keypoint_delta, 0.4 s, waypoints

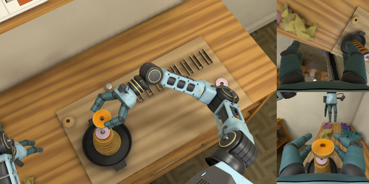R -139 1096 372, -75 20 -63, -64 1 77, 54, tips 19 -35 131, 19 35 131, -19 37 131, -19 -37 131. L -400 1115 222, 0 100 0, 62 0 78, 112, tips 19 66 131, 19 -66 131, -19 -66 131, -19 66 131. Base. Camera 1408, -2 92 39, 100 2 0

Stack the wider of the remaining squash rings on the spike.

R493515485496486501502485494t500500500i500500500m500480497r500521497 L500500500500500500500500500 B500500500
